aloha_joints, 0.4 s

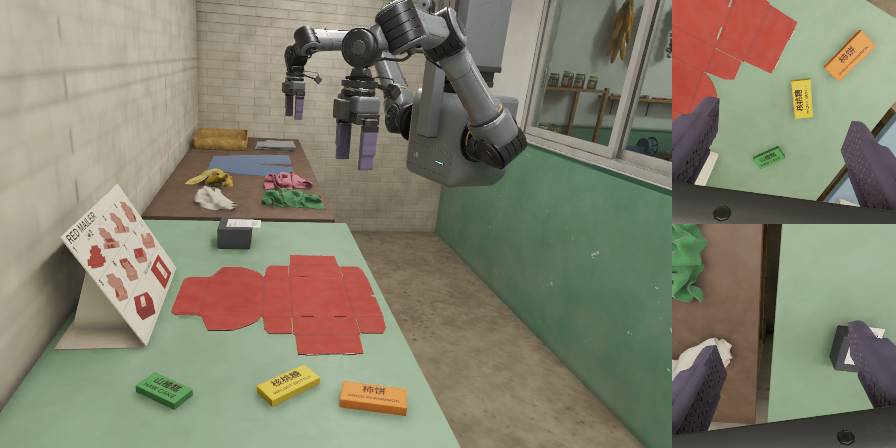R joints 5 139 -4 104 -77 48 106, 351 -515 431, 0 0 -100, 0 100 0, 94. L joints 142 -6 133 73 77 59 -143, 541 374 455, 0 0 -100, 0 100 0, 94. Torso joints 734. Base. Camera 980 1228 643, -41 -85 -32, -91 41 7
[2.475, -0.102, 2.317, 1.270, 1.352, 1.026, -2.495, 1.00, 0.082, 2.425, -0.071, 1.819, -1.341, 0.829, 1.852, 1.00, 0.734, 0.000, 0.000, 0.000]

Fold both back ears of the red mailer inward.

[2.475, -0.104, 2.315, 1.274, 1.351, 1.021, -2.498, 1.00, 0.079, 2.427, -0.071, 1.818, -1.342, 0.830, 1.851, 1.00, 0.734, 0.004, 0.046, -0.122]
